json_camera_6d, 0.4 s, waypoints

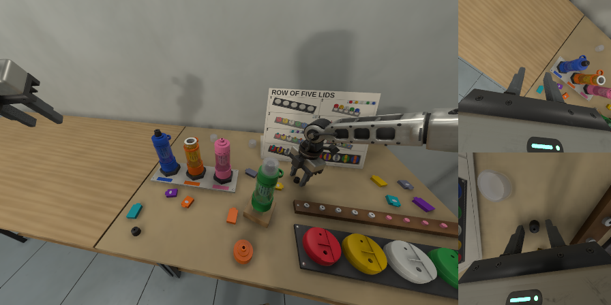R 261 97 579, 0 77 64, 35 60 -72, 44. L -402 -73 328, -13 35 93, 96 -18 21, 39. Base. Head -5 40. Camera 1268, 0 -77 -64
{"right": {"position": [0.261, 0.097, 0.579], "rotation": [0.937, -0.224, 0.266, 0.348, 0.600, -0.720], "gripper": 0.044}, "left": {"position": [-0.402, -0.073, 0.328], "rotation": [-0.235, -0.919, 0.315, 0.963, -0.176, 0.206], "gripper": 0.039}, "base": [0.000, 0.000, 0.000], "head": [-0.094, 0.698]}

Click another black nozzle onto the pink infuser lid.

{"right": {"position": [0.260, 0.101, 0.584], "rotation": [0.938, -0.224, 0.266, 0.348, 0.602, -0.719], "gripper": 0.044}, "left": {"position": [-0.403, -0.072, 0.327], "rotation": [-0.235, -0.920, 0.312, 0.963, -0.176, 0.206], "gripper": 0.039}, "base": [0.000, 0.000, 0.001], "head": [-0.093, 0.698]}
